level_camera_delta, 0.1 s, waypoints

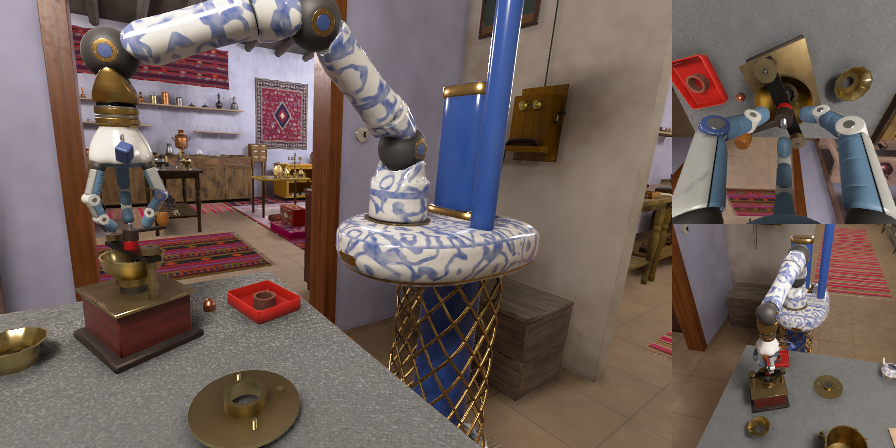R -339 133 578, 0 100 3, -100 0 -5, 40, tips 0 -27 147, 24 14 147, -24 14 146. Base. Camera 1140, 1 22 98, 100 -4 0

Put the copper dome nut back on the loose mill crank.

R509453512500487500501t500500500i500500499m499500500 B500500500
